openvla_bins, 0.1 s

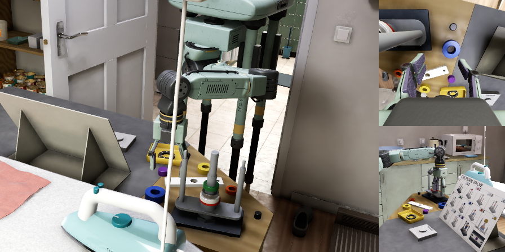R -61 116 1258, -8 90 43, -98 -16 15, 75. Camera 760, 8 -90 -43

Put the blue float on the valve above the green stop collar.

121 138 132 128 128 128 159
